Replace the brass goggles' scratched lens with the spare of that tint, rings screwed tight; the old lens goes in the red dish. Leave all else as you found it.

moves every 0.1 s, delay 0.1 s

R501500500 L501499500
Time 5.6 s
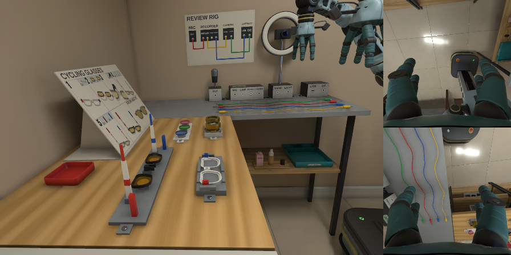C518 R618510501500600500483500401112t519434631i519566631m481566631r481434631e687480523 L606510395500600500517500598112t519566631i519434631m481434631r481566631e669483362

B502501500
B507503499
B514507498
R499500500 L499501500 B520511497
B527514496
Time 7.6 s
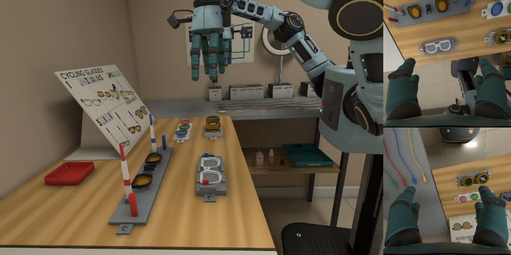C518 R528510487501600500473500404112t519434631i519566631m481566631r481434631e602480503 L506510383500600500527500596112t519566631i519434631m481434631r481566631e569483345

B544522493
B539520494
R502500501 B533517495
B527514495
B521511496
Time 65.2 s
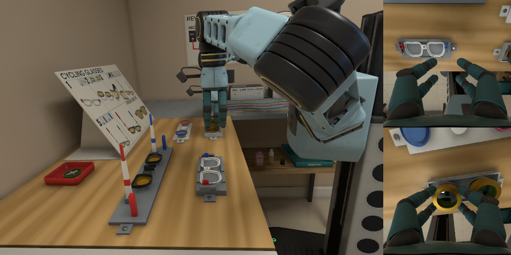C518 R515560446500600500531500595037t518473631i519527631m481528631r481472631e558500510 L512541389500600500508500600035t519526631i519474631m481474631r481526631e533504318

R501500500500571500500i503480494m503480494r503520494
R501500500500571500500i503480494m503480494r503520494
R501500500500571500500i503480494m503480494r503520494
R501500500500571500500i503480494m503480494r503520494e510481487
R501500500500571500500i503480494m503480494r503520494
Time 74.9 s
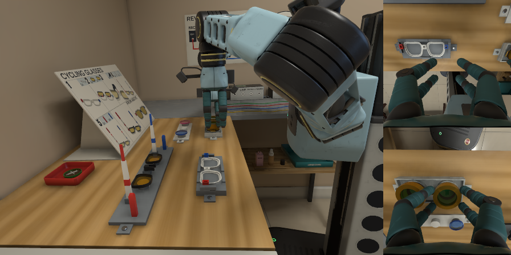C518 R515559446500600500496500400045t519470630i519531631m481531631r481470631e569481496 L512541389500600500508500600035t519526631i519474631m481474631r481526631e533504318

R501498501500438500500t500499500
R501499501500434501500m500501500e489516515
R501500500500433501500t499499501
R501500500500433500500
R501500500500433500500
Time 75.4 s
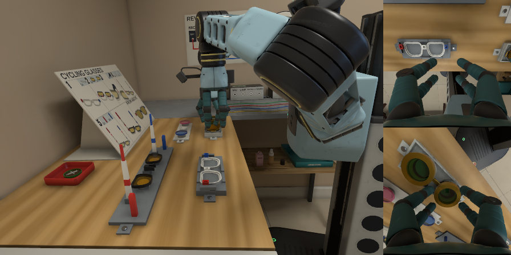C518 R515558446500600500574500432046t519469631i519531631m481531631r481469631e565487503 L512541389500600500508500600035t519526631i519474631m481474631r481526631e533504318

R501500501500433500500
R501500501500433501500e491516510
R501500501500433501500
R501499500500432500500
R501500501500432500500
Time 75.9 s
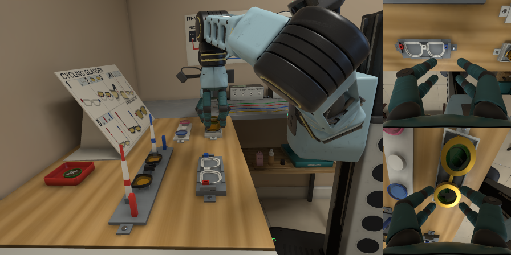C518 R515558446500600500596500528046t518468631i519531631m481531631r481469631e560495508 L512541389500600500508500600035t519526631i519474631m481474631r481526631e533504318

R501500501500433500500e492515506
R501500501500433500500
R501500500500433501500
R501500500500432500500
R501500500500432500500e494514504
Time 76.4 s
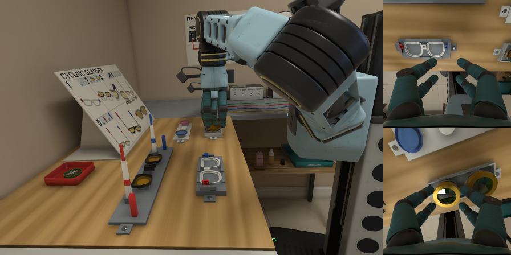C518 R515558446500600500526500597046t518468631i519531631m481531631r481469631e557502511 L512541389500600500508500600035t519526631i519474631m481474631r481526631e533504318

R501499501500433500500
R501499501500433500500
R501500501500433500500
R501500501500432500500e495513502
R501501500500432500500
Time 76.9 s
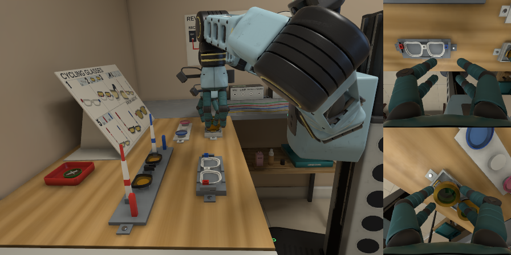C518 R515558446500600500431500572046t518468631i519531631m481531631r481469631e554508512 L512541389500600500508500600035t519526631i519474631m481474631r481526631e533504318

R501505500500431500500
R501509500500434500500
R501508501500453500500
R502505501500476500500
hold
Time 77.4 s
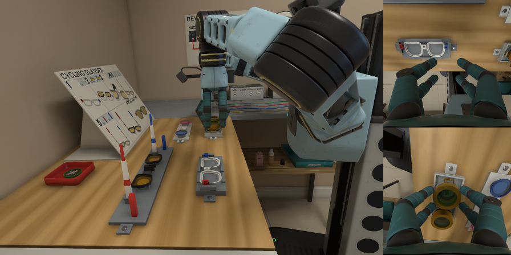C518 R515560446500600500401500484046t518468631i519531631m481531631r481469631e551515513 L512541389500600500508500600035t519526631i519474631m481474631r481526631e533504318

hold
R501499500
Rt500505500i500495500m500496500r500505500
hold
R501500500500505500500t500501500i500499500m500495500r500505500
R501500500500525500500t500502499i500498500m500499500r500501500e502493500
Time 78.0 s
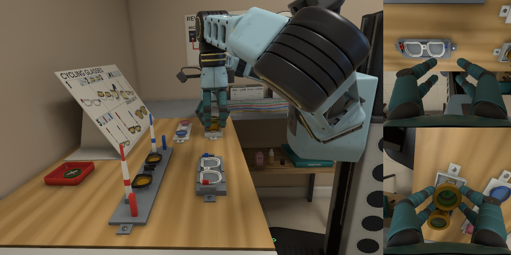C518 R516560446500600500403500477043t518471631i519530631m481530631r481471631e551515513 L512541389500600500508500600035t519526631i519474631m481474631r481526631e533504318

R501500500500547500500t500507498i500490498m500491498r500508498
R501500501500561500500t500512497i500483496m500484496r500516496
R501499501500567500500t500514496i500478494m500479494r500520494
R501499501499568501500e506487499
R501499501500569501500t500513497m500481495
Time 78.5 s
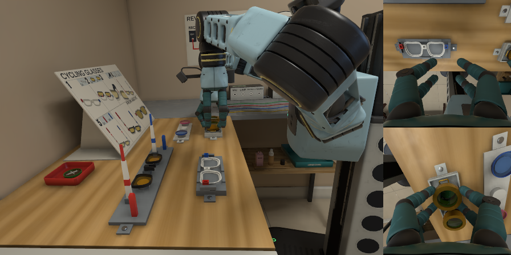C518 R515561446501600500409500541041t518472630i519529631m481528631r481473631e552512513 L512541389500600500508500600035t519526631i519474631m481474631r481526631e533503318

R501499500500569501500
R501499500500569500500
R501499500499568500500e506485497
R501500501500568500500
R501500501500569500500
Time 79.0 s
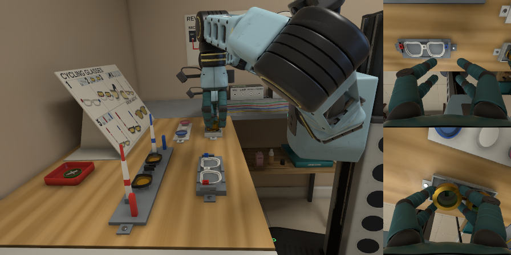C518 R516561446500600500490500599040t519472630i519529631m481528631r481473631e555506512 L512541389500600500508500600035t519526631i519474631m481474631r481526631e533504318

R501500501500569500500
R501499501500569501500e507484494
R501499501500568501500
R501499501500568500500
R501499501500569500500
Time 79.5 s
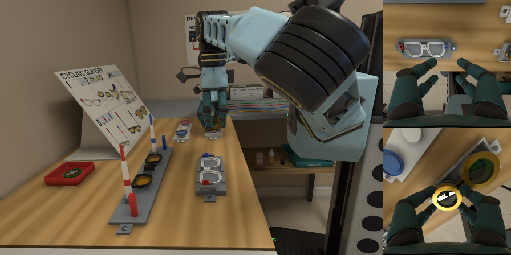C518 R515561446500600500581500559040t519472630i519529631m481527631r481473631e558499510 L512541389500600500508500600035t519526631i519474631m481474631r481526631e533504318

R501499501500569500500e509482490
R501500501500569500500
R502500501500568500500
R501499501500568500500
R501499501500568500500e511482485
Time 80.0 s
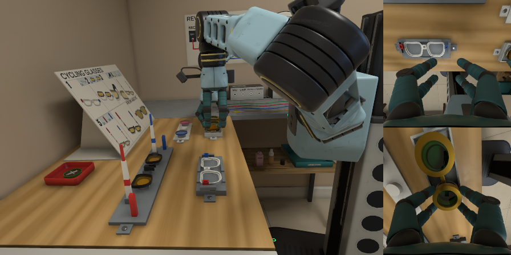C518 R515561446500600500592500460040t519472630i519529631m481527631r481473631e562492506 L512541389500600500508500600035t519526631i519474631m481474631r481526631e533504318

R501499501500569500500
R502499500500569500500
R502499500500565500500
R501499500500545500500
R501499501500523500500
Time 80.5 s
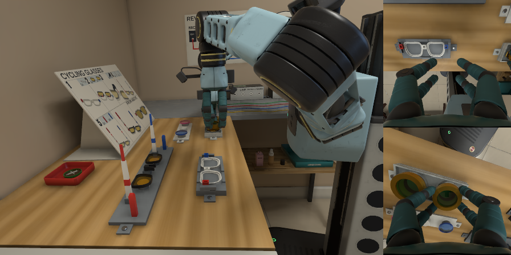C518 R515561446500600500512500401040t519472630i519529631m481527631r481473631e567484499 L512541389500600500508500600035t519526631i519474631m481474631r481526631e533504318

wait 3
Rt500510498i500484496m500486496r500514496
Rt500503499i500495499m500495499r500505499
R502499500t500499500i500501500m500501500r500499500
Rt500498500i500502500m500502500r500498500
Rm500502500
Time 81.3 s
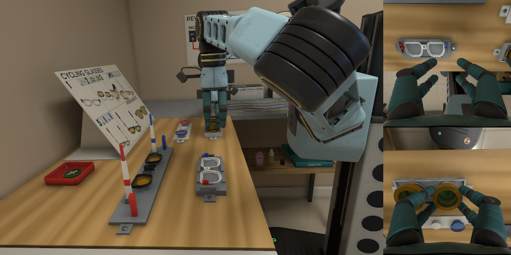C518 R515561446500600500492500400043t519471631i519530631m481529631r481471631e568483497 L512541389500600500508500600035t519526631i519474631m481474631r481526631e533504318

Rt500499500i500501500
R501498501
R501494501500497500500
R501490501500490500500
R501491500500471500500
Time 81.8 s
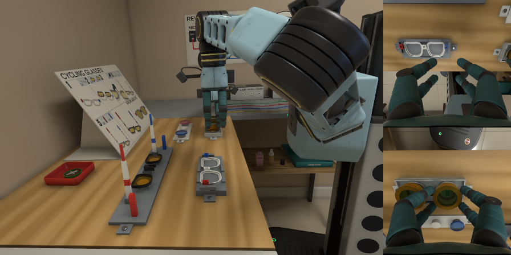C518 R515560446500600500494500400046t519469631i519531631m481530631r481470631e568483498 L512541389500600500508500600035t519526631i519474631m481474631r481526631e533504318

R501495500500451500500r500499500
R501499501500439500500m500501500r500498500
R501500501500434500500
R501500501500433500500e489516513
R501499500500433501500
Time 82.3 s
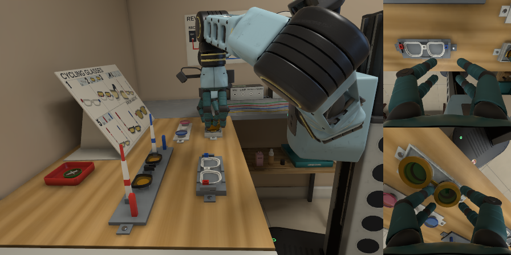C518 R516558446501600500566500425046t519469631i519531631m481531631r481469631e565488503 L512541389500600500508500600035t519526631i519474631m481474631r481526631e533504318

R501499500500433501500
R501500501500433500500
R501500501500432500500
R501500501500432500500e491516508
R501500500500432500500
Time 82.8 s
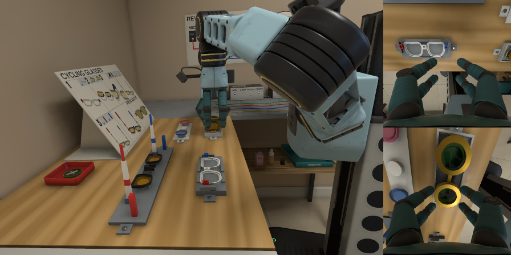C518 R515558446500600500598500518046t519469631i519531631m481531631r481469631e560495508 L512541389500600500508500600035t519526631i519474631m481474631r481526631e533504318

R501500500500433500500
R501500500500433500500
R501500501500433500500e494515505
R501500501500433500500
R501500501500433500500
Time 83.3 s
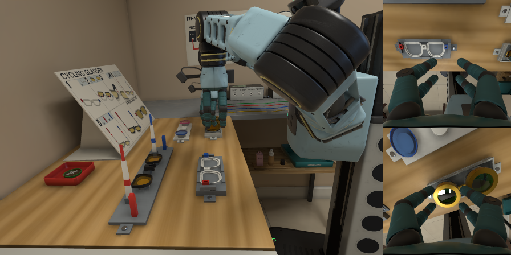C518 R515558446500600500536499593046t519469631i519531631m481531631r481469631e556502510 L512541389500600500508500600035t519526631i519474631m481474631r481526631e533504318

R501499501500432500500
R501500501500432500500e494513503
R501500500499432500500
R501500500500433500500
R501500500500433500500
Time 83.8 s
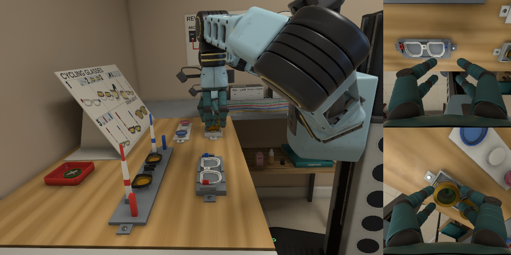C518 R515558446500600500438500579046t519469631i519531631m481531631r481469631e554508512 L512541389500600500508500600035t519526631i519474631m481474631r481526631e533504318

R501501501500433500500e496512502
R501505501500431500500
R501509501500433500500
R501509500500453500500
R501505500500476500500
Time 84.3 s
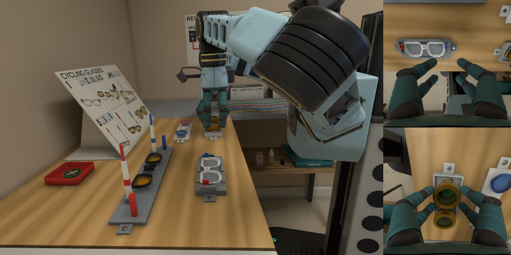C518 R515560446500600500401500489046t519469631i519531631m481531631r481469631e552514513 L512541389500600500508500600035t519526631i519474631m481474631r481526631e533504318

Rt500499500
hold
hold
R501499501500501500500t500504500i500495500m500496500r500504500
R501499501500506500500
R501499500500526500500t500504500i500495500m500496500r500504500
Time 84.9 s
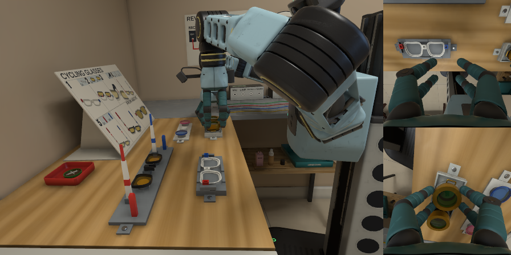C518 R515561446500600500403500478044t519470631i519530631m481530631r481470631e551516513 L512541389500600500508500600035t519526631i519474631m481474631r481526631e533504318

R501500500500548500500t500502500e503491500
R501500500500563500500t500506499i500489498m500489498r500510498
R501500500500569500500t500511497i500482495m500481495r500518495
R502499501500571501500t500513497i500480494m500480495r500520495
R502499501500572501500e506486499
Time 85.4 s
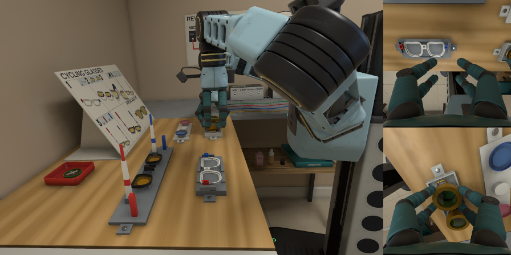C518 R515561446501600500415500553039t519472630i519528631m481527631r481472631e552513513 L512541389500600500508500600035t519526631i519474631m481474631r481526631e533503318

R502499501500572501500
R501499500499571500500
R501499500499571500500e506485497
R501499500500571500500
R501500501500572500500
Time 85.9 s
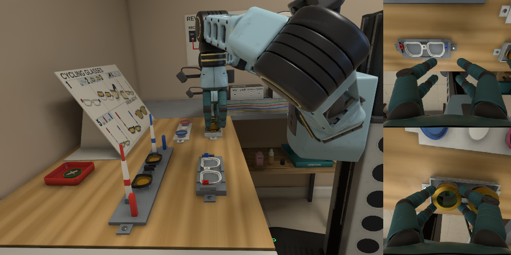C518 R515561446500600500507500600039t519473630i519528631m481527631r481473631e554507512 L512541389500600500508500600035t519526631i519474631m481474631r481526631e533504318

R501500501500572500500
R501499501500571500500e507484494
R501499500500569500500
R501499500500562500500
R501499500500552500500
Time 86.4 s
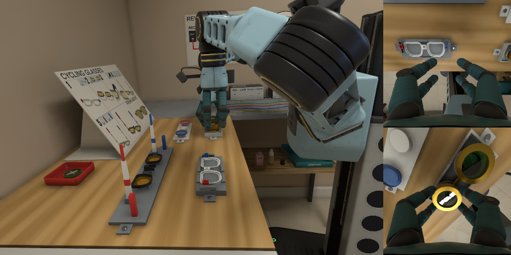C518 R515561446500600499591500542039t519473630i519528631m481527631r481473631e558500510 L512541389500600500508500600035t519526631i519474631m481474631r481526631e533504318

R501499501500542500500
R502499501501534500500
R502499501501526500500
R502499501500521500500
R502499501500516500500
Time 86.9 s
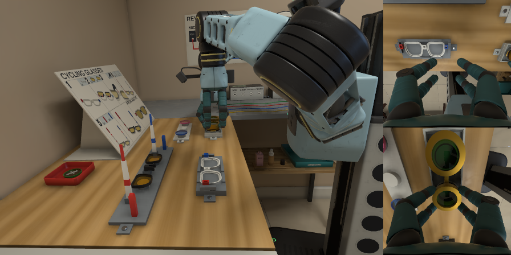C518 R515561446500600500599500486038t519473630i519527631m481527631r481473631e559496508 L512541389500600500508500600035t519526631i519474631m481474631r481526631e533504318

R501499501500512500500
R501499501500508500500
R501499501500505500500
hold
hold
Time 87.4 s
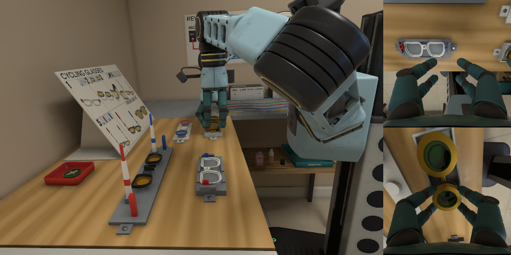C518 R515561446500600500596500473038t519473630i519527631m481527631r481473631e560495508 L512541389500600500508500600035t519526631i519474631m481474631r481526631e533504318

hold
Rt500505499i500491498m500491498r500509498 Lt499512500i500489500m500489500r500512500
R502498501t500499500i500499500m500499500r500499500 Lt499520500i500480500m500480500r500520500
R502494501t500498500i500502500m500502500r500498500
R502489500500502500500t500496500i500504500m500504500r500496500
R502477500500504500500t500490500i500511500m500511500r500490500e507490496
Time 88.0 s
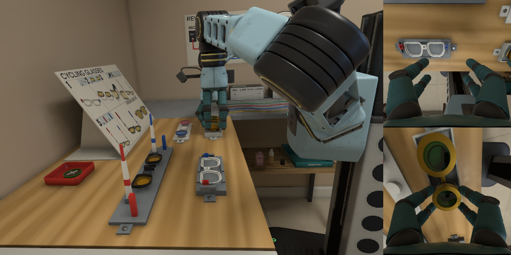C518 R515560446500600500596500472042t519470630i519529631m481529631r481470631e560495508 L512541389500600500508500600070t518544631i519457631m481457631r481543631e533504318

R504466500500508500500t500482500i500520500m500517500r500481500
R508455500500516500500t499487500i500515500m500514500r500486500
R512450500500525500500i500508500m500508500r500492500
R515450500500533500500
R516454499500536500500
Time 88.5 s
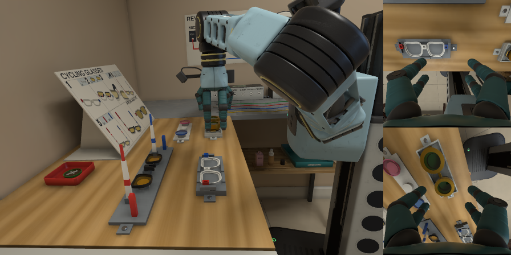C518 R518543446500600500588500452075t518454631i519546631m481545631r481455631e565489506 L512541389500600500508500600075t518545631i519454631m481454631r481545631e533504318

R515462499500533500500
R512472499500526499500
R508483500500516499500
hold
hold
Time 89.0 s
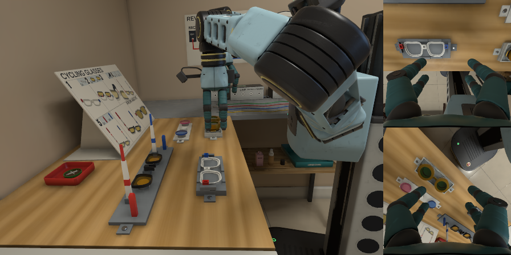C518 R523530445500600500561500421075t518454631i519546631m481545631r481454631e573482504 L512541389500600500508500600075t518545631i519454631m481454631r481545631e533504318

hold
hold
hold
hold
hold
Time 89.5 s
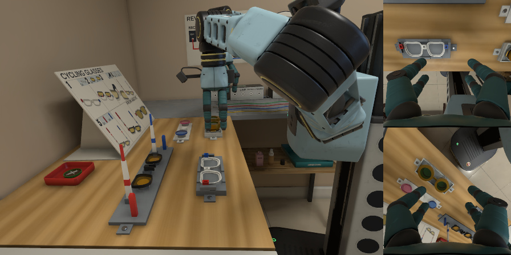C518 R523530446500600500561500421075t518454631i519546631m481545631r481454631e573482503 L512541389500600500508500600075t518545631i519454631m481454631r481545631e533504318

hold
hold
hold
hold
hold
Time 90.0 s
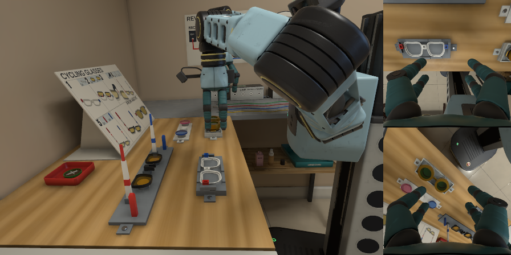C518 R523530446500600500561500421075t518454631i519546631m481545631r481454631e573482503 L512541389500600500508500600075t518545631i519454631m481454631r481545631e533504318

done
